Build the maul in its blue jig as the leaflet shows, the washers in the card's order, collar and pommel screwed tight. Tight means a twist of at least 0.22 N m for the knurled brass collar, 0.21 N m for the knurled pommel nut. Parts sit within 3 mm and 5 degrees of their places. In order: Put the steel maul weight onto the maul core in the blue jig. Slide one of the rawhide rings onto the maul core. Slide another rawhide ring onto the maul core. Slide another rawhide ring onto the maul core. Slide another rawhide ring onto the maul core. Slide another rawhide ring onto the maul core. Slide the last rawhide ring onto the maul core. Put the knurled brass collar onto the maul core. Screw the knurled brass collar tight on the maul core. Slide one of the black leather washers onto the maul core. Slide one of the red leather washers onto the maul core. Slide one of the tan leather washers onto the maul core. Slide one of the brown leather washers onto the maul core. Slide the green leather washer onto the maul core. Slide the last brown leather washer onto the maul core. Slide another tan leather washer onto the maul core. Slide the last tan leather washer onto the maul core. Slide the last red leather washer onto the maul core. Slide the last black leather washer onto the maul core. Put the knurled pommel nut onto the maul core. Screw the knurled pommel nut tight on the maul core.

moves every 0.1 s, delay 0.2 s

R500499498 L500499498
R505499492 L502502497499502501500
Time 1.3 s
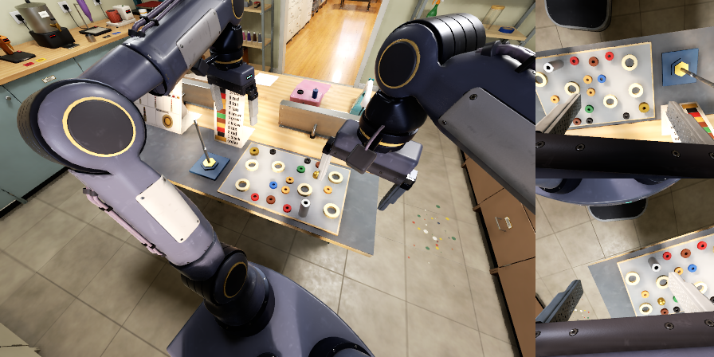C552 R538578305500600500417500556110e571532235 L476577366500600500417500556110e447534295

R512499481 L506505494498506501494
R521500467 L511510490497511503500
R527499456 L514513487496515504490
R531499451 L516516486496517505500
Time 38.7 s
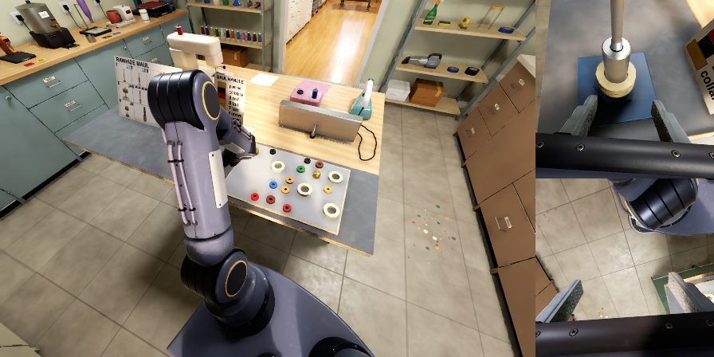C552 R586578234500600500417500556110e572553165 L451649392443570542558499581069e466544326

L556499498500506500500
L554499498500506500500
L554498498500506500500
L555498498500506499500
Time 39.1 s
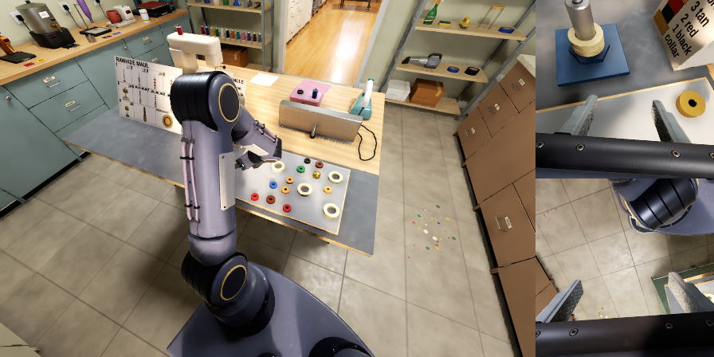C552 R586578234500600500417500556110e572553165 L474648392446570546564500576069e474546327

L555498497500506499500e522508506
L553498497500506500500
L553499497500506500500
L544499498500505500500
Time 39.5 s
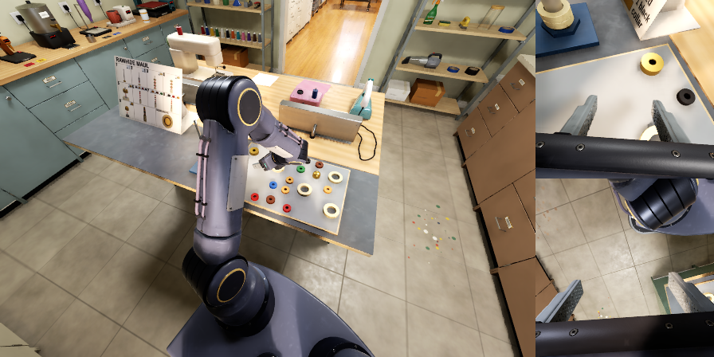C552 R586578234500600500417500556110e572553165 L494648391450571550570499572069e481547329

L532499498
L517498499500502500500
L506499500
hold
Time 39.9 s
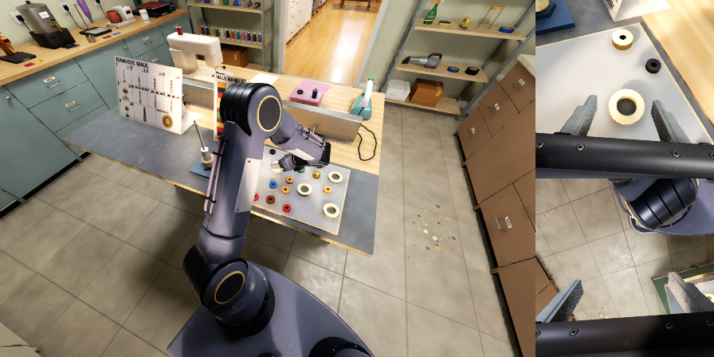C552 R586578234500600500417500556110e572553165 L510648391452571552574500567069e490551330

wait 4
L498500499
hold
hold
hold
L496504503
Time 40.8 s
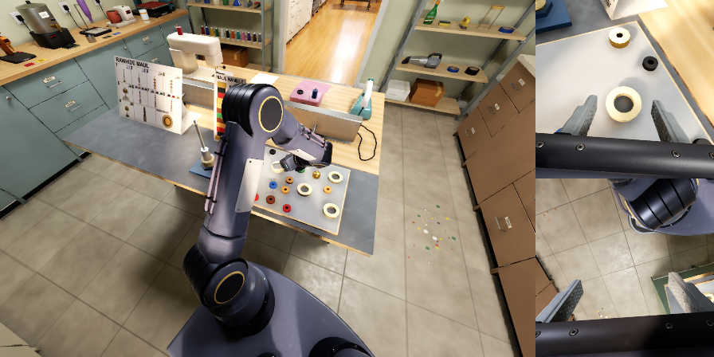C552 R586578234500600500417500556110e572553165 L511648391453571553574500567069e491551330

L492510507
L490516509
L490518508500500500495
L493518505
L497515502
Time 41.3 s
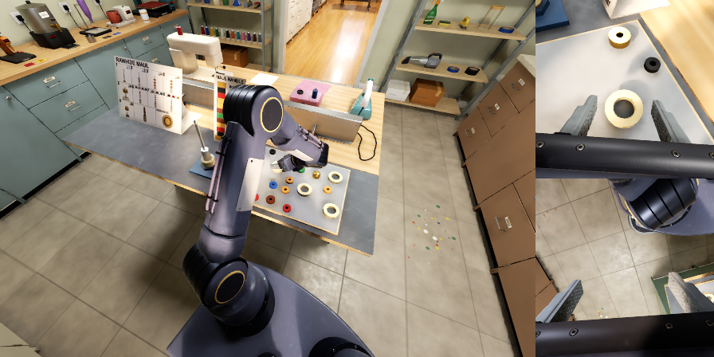C552 R586578234500600500417500556110e572553165 L509651393453571553574500567069e492553332

L499509500500500499505
L499503499
hold
L500499499500501500460
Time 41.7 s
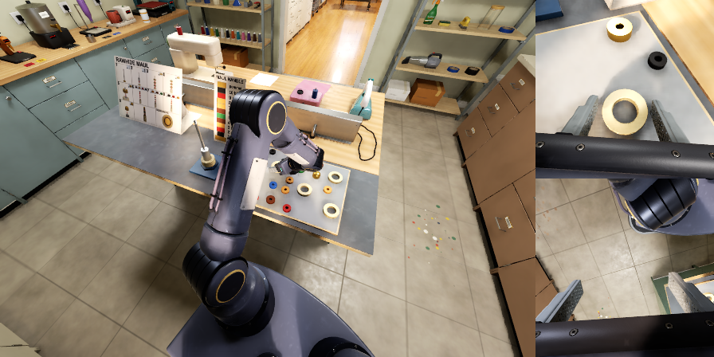C552 R586578234500600500417500556110e572553165 L507658395453571553574500567064e493556335

L500499499500501500460
L500499499500500500460
hold
L499500500500500500460
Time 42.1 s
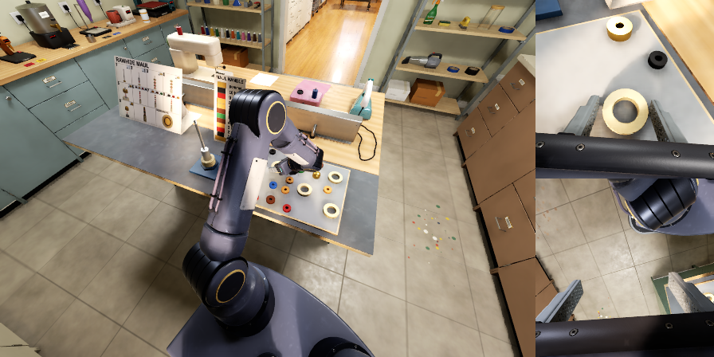C552 R586578234500600500417500556110e572553165 L507658395453571553575500566064e493556335

L499500500500500500490
L499500499500500500490
L499500499500500500490
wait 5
L498488499
L494476500
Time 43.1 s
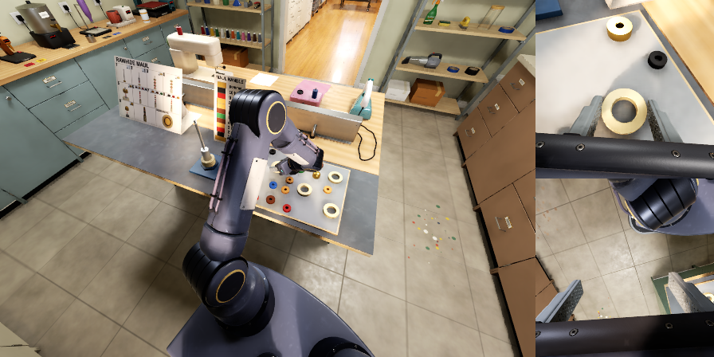C552 R586578234500600500417500556110e572553165 L507658395453571553575499567057e493556335

L483465501500498500500
L471463501500497500500
L463463501500496500500
L459464501500495500500
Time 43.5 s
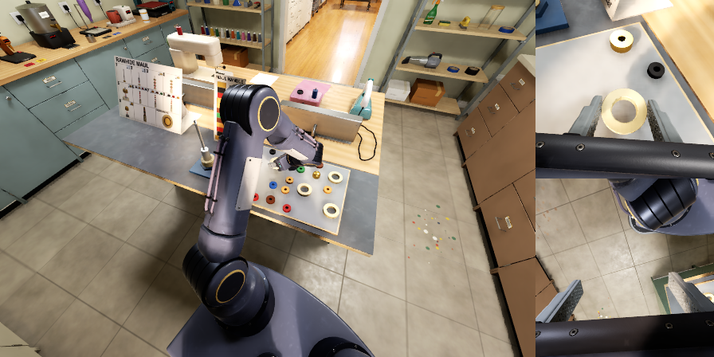C552 R586578234500600500417500556110e572553165 L503648395452571552574500568057e485549330

L457464502500495500500
L458465501500496500500
L459465501500496500500
L458465502501495500500
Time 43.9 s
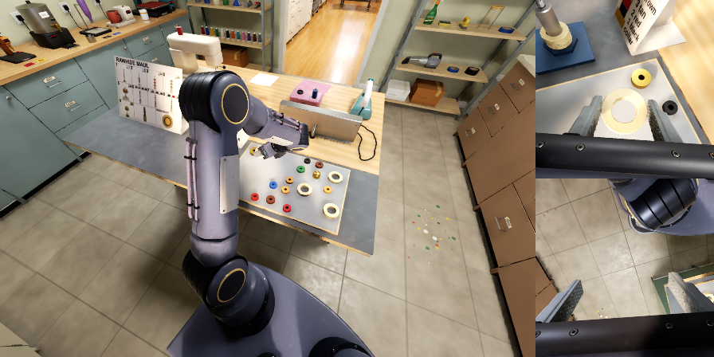C552 R586578234500600500417500556110e572553165 L486633395450571549570500572057e472542322

L458465502501495501500
L458465501500496501500
L458464501500496500500
L459465501500496500500
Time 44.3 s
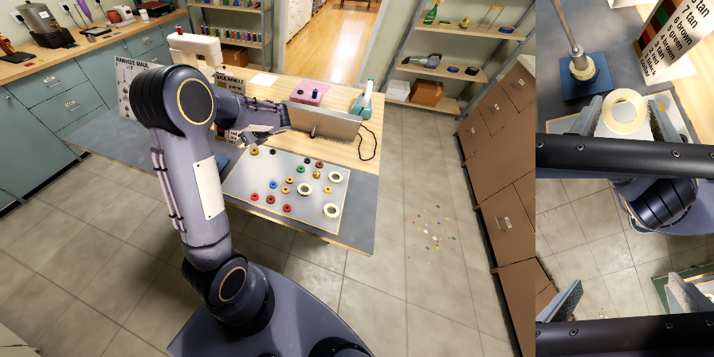C552 R586578234500600500417500556110e572553165 L471621396447571547565499576057e463538315

L458464502500495500500
L457466501500495500500
L455471502500495500500
L455478502500495501500
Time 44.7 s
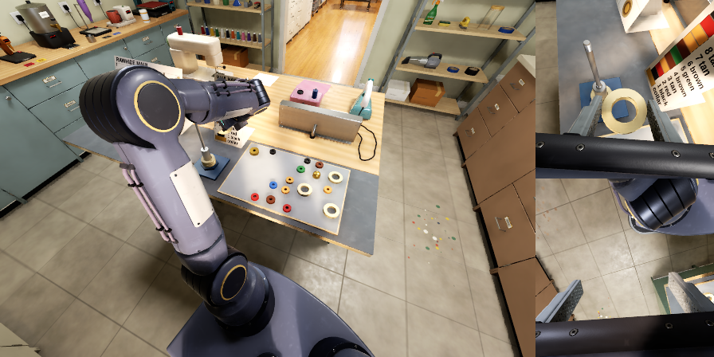C552 R586578234500600500417500556110e572553165 L454606396444571543561500579057e455536306

L459488502501496501500
L468497501501497500500
L482501499
hold
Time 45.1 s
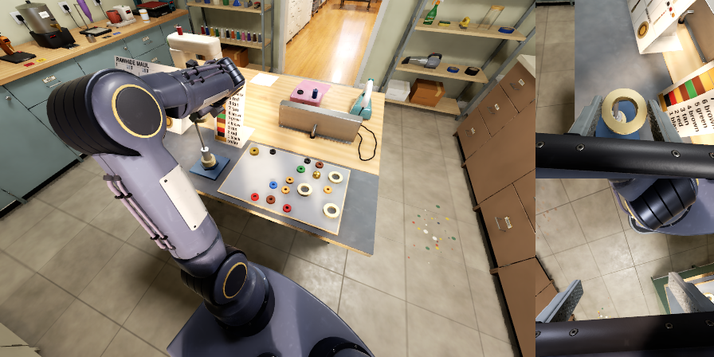C552 R586578234500600500417500556110e572553165 L437597397441571539556500583057e451535301

L499499499
hold
hold
L501501500
L501502500499500501500
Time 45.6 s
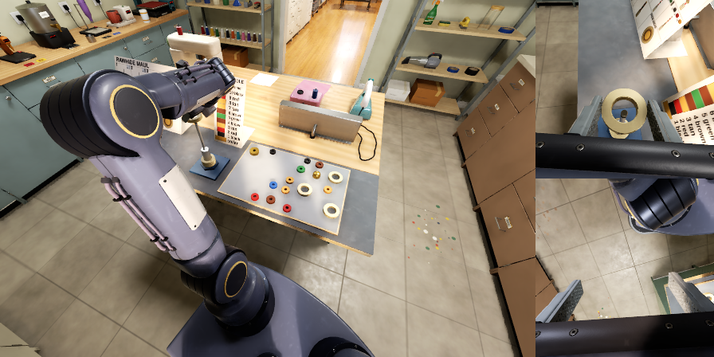C552 R586578234500600500417500556110e572553165 L432597397441571539554499584057e450535301

L501507500
L500512499
L500523499
L500532500
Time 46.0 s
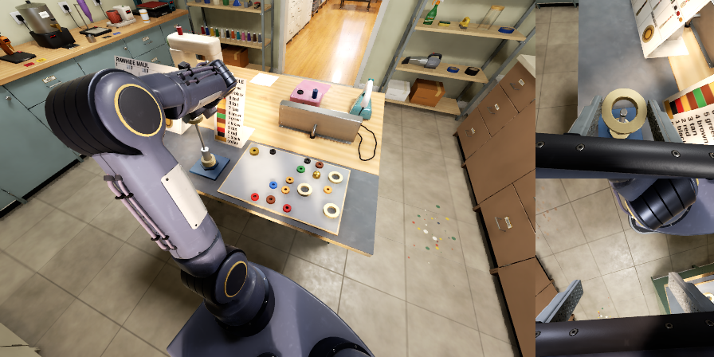C552 R586578234500600500417500556110e572553165 L432600397440571538554501584057e451535302

L500542500
L500548499
L500551499
L500548499
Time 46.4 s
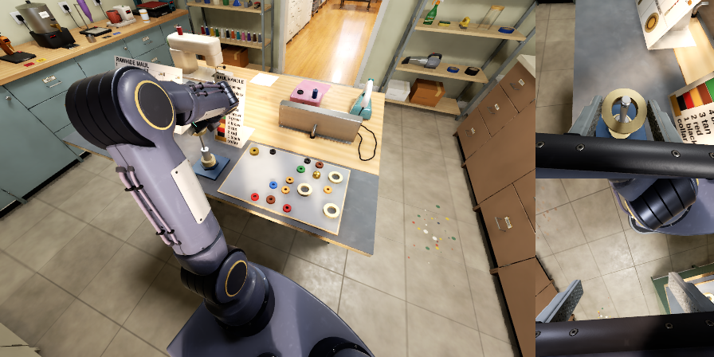C552 R586578234500600500417500556110e572553165 L432614397440571538554501584057e453536306

L500539499
L500530499
L500529499
L500532499
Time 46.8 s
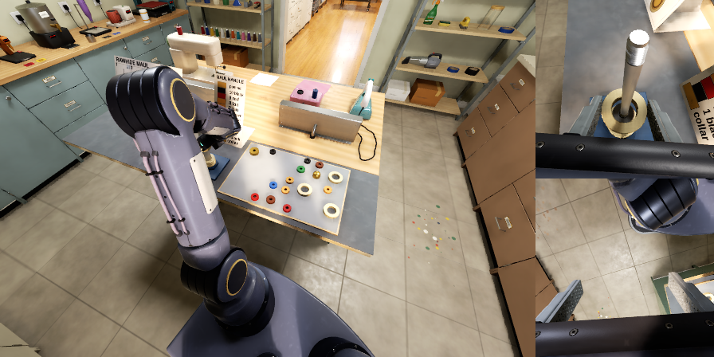C552 R586578234500600500417500556110e572553165 L432633397440571538554501584057e457540316

L500529499
L500521499500500500514
L500511499500500500512
L500503499
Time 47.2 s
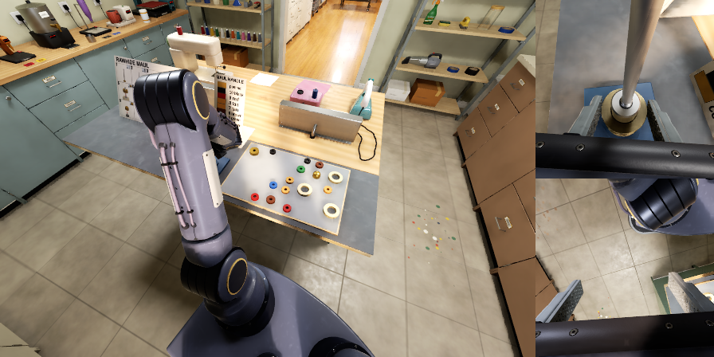C552 R586578234500600500417500556110e572553165 L432645397440571538554501584057e460544323

hold
hold
hold
hold
hold
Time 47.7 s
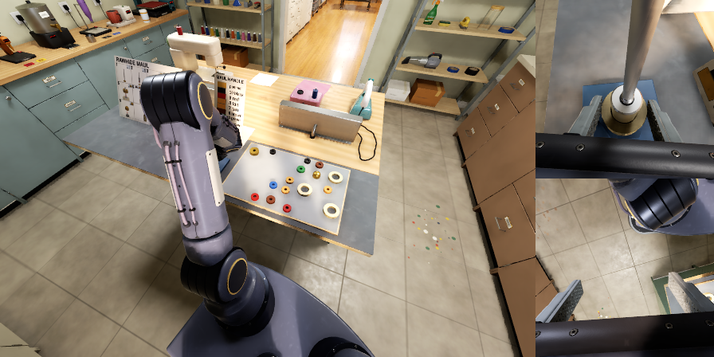C552 R586578234500600500417500556110e572553165 L432647397440571538554501584057e461545325

hold
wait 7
L512498492
L524497485
L539497480500502500500
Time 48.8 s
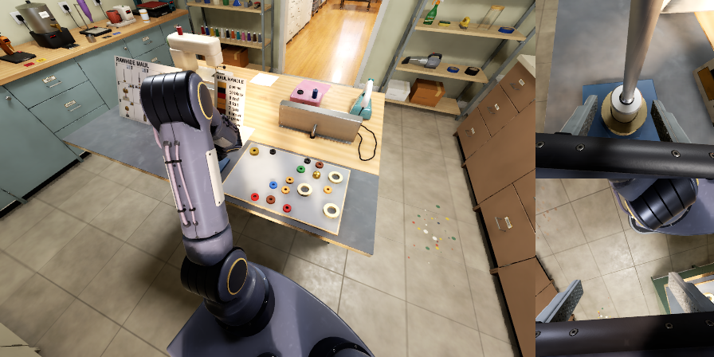C552 R586578234500600500417500556110e572553165 L432647397440571538554501584069e461545325

L547498479500504500500
L553499479500506500500
L553500480500506500500
L553501481500506500500
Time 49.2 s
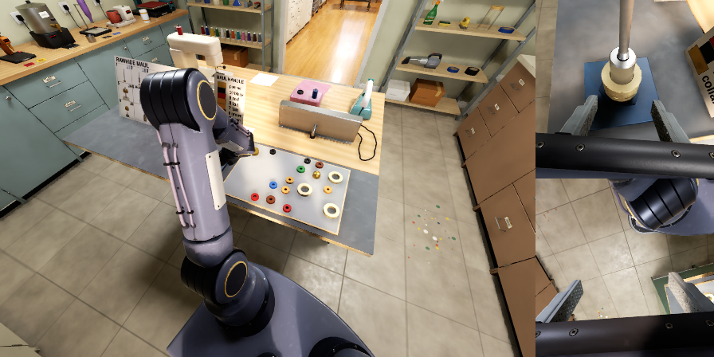C552 R586578234500600500417500556110e572553165 L447646390442571540557501582069e464542322

L555501481500507500500
L555501480500507500500
L555501480500507500500
L554502481500507500500e521504503
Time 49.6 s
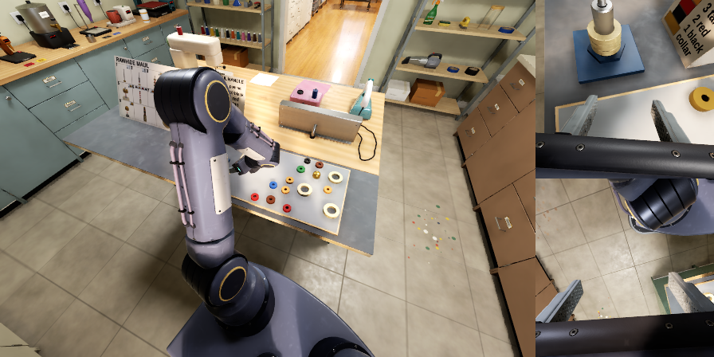C552 R586578234500600500417500556110e572553165 L469646383445570545564500577069e471542321

L555501481500507500500e523505503
L555501481500506499500
L555501480500507500500
L555501480500507500500
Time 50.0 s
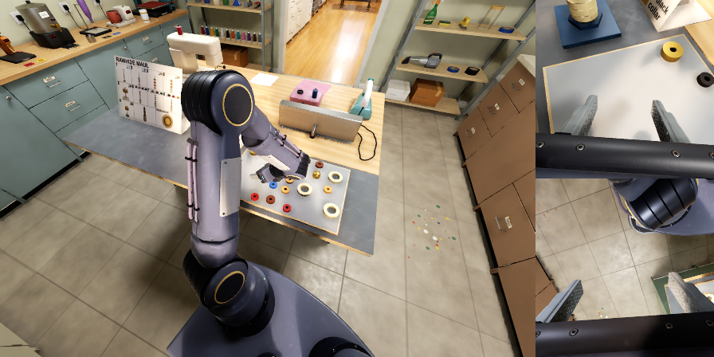C552 R586578234500600500417500556110e572553165 L492646375450570551572500570069e480543322

L554501481499507500500
L555501481499507500500
L553501481500507500500
L545500484500506499500
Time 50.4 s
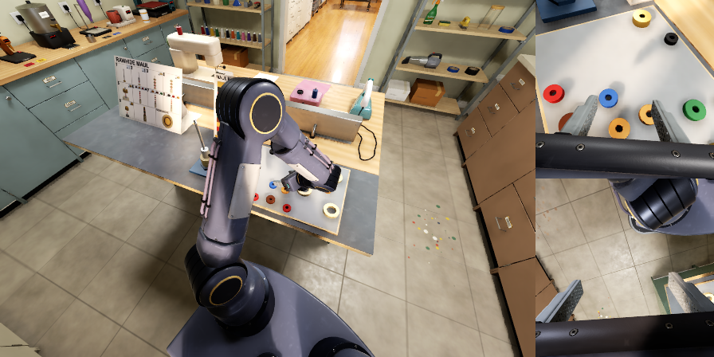C552 R586578234500600500417500556110e572553165 L515647368455570555578501563069e493546322

L533500488500504499500
L518500493
L506500498
hold
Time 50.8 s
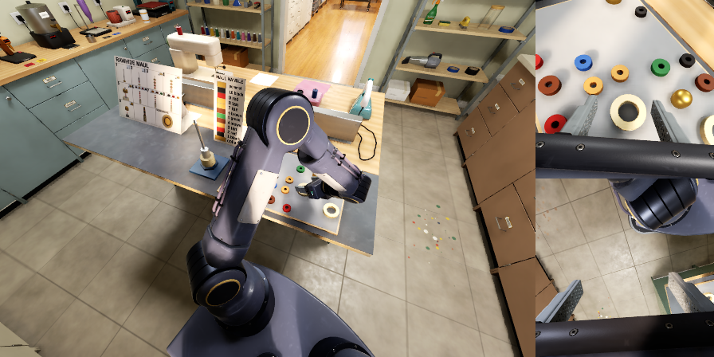C552 R586578234500600500417500556110e572553165 L534647361460571558583501556069e504549321

hold
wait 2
L498499500
L497499500
hold
